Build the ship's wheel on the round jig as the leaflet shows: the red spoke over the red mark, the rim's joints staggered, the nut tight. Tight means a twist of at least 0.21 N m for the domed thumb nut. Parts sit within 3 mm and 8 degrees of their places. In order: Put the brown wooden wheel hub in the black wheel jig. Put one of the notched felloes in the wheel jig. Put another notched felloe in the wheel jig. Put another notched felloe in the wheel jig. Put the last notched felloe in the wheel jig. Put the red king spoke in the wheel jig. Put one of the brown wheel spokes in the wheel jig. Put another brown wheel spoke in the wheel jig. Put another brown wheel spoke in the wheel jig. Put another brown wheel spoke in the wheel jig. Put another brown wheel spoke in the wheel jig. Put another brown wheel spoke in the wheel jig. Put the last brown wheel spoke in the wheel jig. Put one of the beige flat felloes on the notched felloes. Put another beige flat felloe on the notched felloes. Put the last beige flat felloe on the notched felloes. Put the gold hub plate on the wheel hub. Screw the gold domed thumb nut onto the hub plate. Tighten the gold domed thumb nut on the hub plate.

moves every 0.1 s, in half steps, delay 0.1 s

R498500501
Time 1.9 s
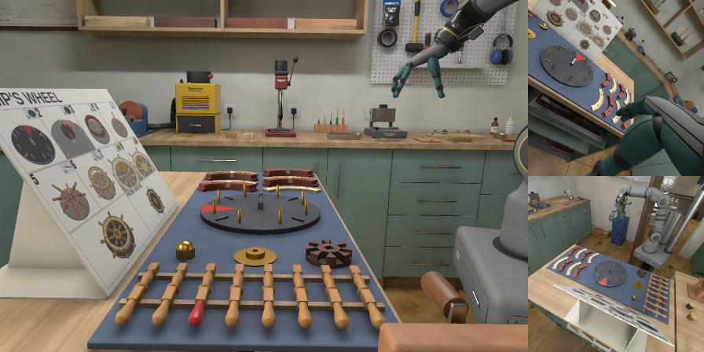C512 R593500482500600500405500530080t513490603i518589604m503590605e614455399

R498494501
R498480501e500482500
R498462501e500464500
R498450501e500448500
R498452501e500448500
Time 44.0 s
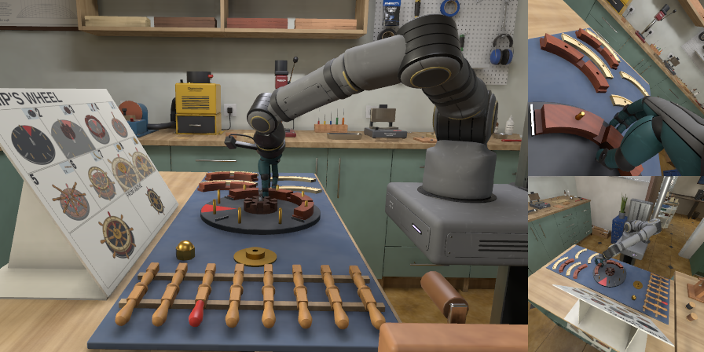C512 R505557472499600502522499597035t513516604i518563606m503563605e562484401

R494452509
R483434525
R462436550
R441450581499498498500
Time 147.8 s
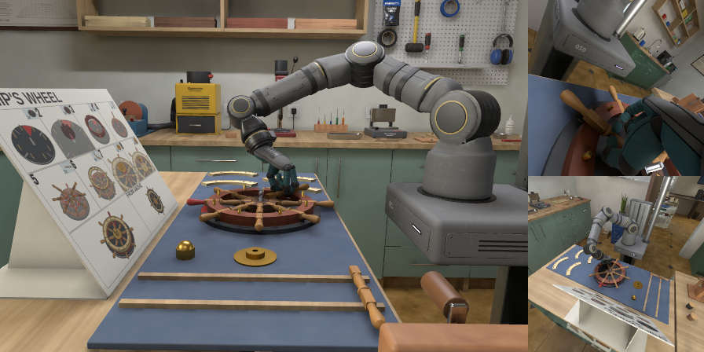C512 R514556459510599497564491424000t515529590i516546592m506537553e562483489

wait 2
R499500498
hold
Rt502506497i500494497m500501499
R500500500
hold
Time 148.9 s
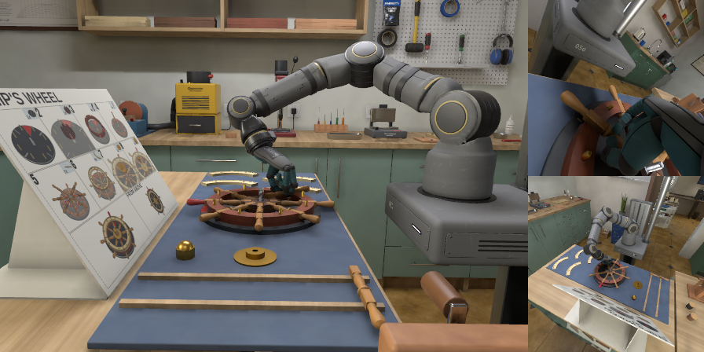C512 R514556459510599497564491424001t515529590i515546592m506538552e561483489

R500508500
R501510502499500498500
R501510502498498497500
hold
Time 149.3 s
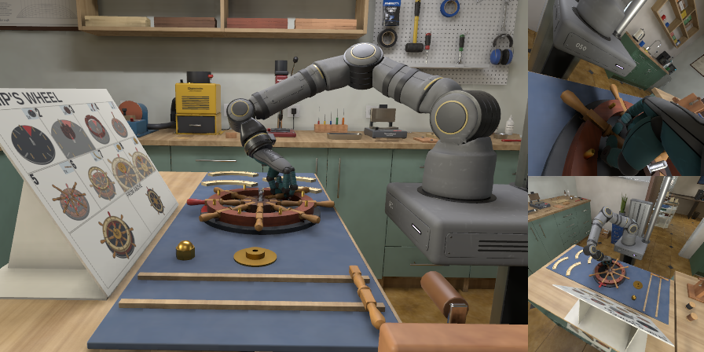C512 R514558459511599496564490424001t515529590i515546592m506538552e561485489

R500504500
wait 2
Rt501503499i501497499
Rt500500501i500499500
Rt500499500i500501500
Rt500498500i500502500
Rt500497500i500503500
Rt500497500i499503500
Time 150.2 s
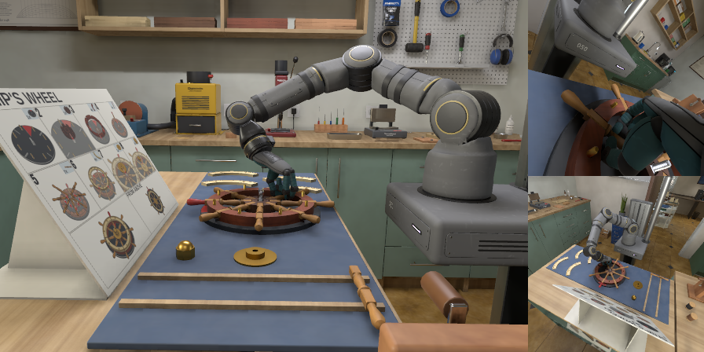C512 R514559459512599496565489425003t515527590i516548592m506538552e560486489

Rt500495500i499506499m500499504
Rt499498500m500499505
Rm500500505
Ri500501500m500500505
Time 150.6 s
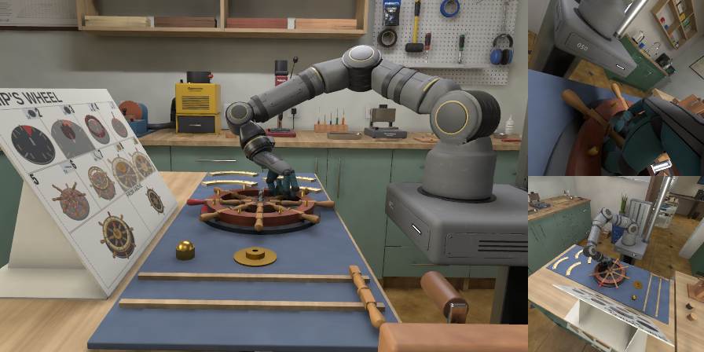C512 R514559459512599496565489425009t515524590i515554591m506537556e560486489

R500490500t500501500m500500504
R500474500m499499504
R501450492500498500500
R503430478501494502500
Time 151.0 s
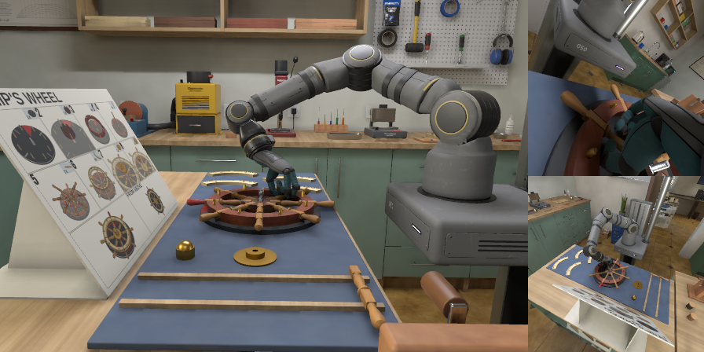C512 R514557459512599496565489425009t515524590i515554591m506537561e560485489

R511428447501488502500
R518438407502480503500
R525458375502474506500
R529476357502468506500
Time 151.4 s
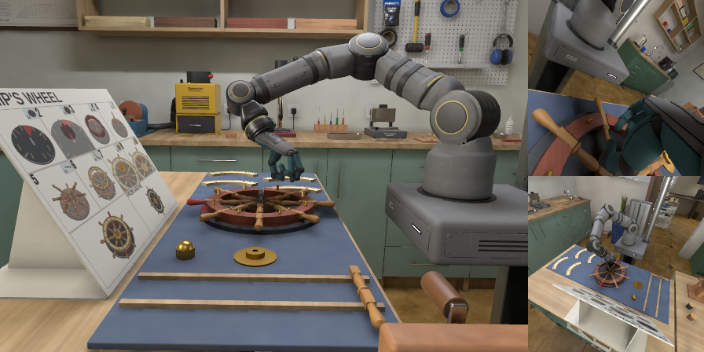C512 R516545449511599498571491430008t515525590i515554591m505536562e561476484

R531490353502466506500e468488449
R531496350502462509500
R531500350502460509500
R531500350500460510500
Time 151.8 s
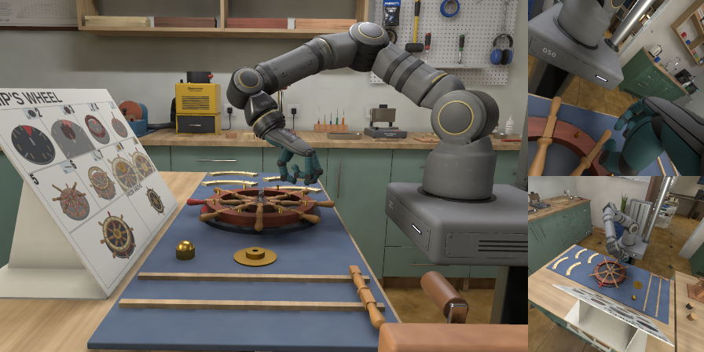C512 R520543427507600501582495443008t515525590i515554591m505536562e557474477

R531500350499460508500
R530498351499460508500
R531498353499460508500
R531500353499462508500
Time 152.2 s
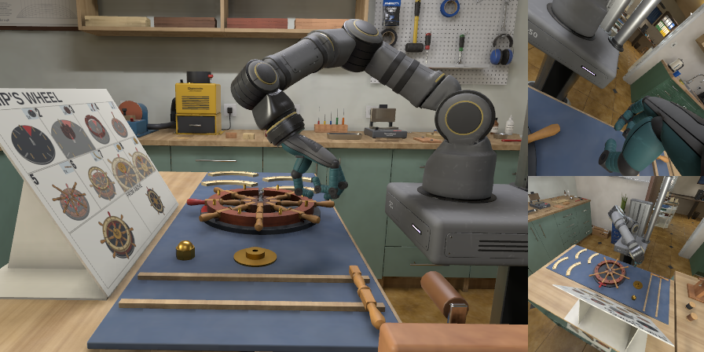C512 R526543399501600503595500467008t515525590i515554591m505536562e548477458

R531506353497464510500
R532516355497466510500
R528532370496470508500
R522550399498478507500
